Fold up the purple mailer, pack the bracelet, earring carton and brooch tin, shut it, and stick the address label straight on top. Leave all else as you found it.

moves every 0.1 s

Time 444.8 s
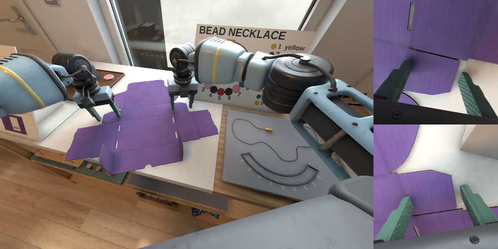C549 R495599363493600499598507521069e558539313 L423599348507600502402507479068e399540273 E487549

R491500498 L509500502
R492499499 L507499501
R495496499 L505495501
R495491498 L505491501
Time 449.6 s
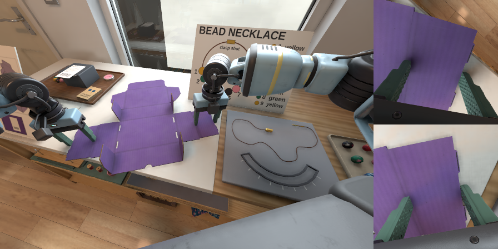C549 R520599341494600499598506520070e593535310 L409599319506600501402506479070e374538248 E487549

R493494499 L505494501
R494489499 L506489501500501499500
R492483498 L508484502
R489480497 L511481503
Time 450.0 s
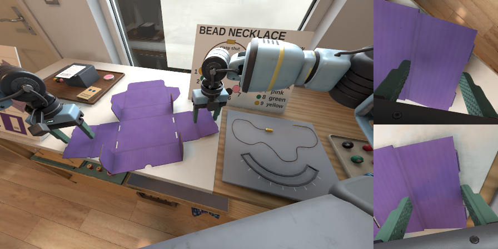C549 R519594341495600499598505520070e592533310 L410594319505600501402505479071e375537249 E487549

R485479497e492487501 L515479504
R481479497 L519479504
R477482496 L522482505
R478485496 L521487505
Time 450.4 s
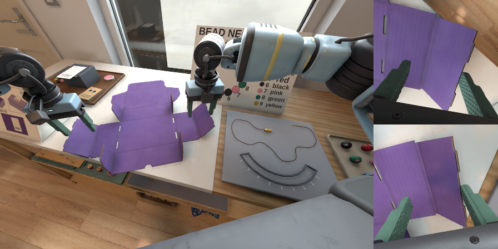C549 R514587340496600499598504520070e588529311 L415587321505600501402505479071e377533252 E487549

R491488499 L508489502
R506490502 L493490499
R510492503 L490492498
hold
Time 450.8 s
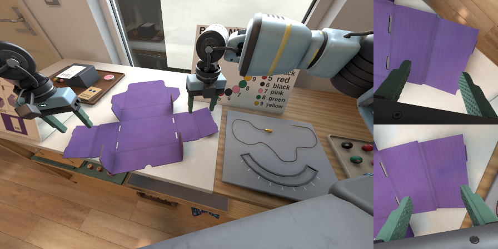C549 R515582340494600499598506520069e589527310 L415582320507600501402507480069e377532251 E487549

R500499500
hold
R498500500499502501504 L501500499500498500503
R492497498498512501500 L506496492499487500500
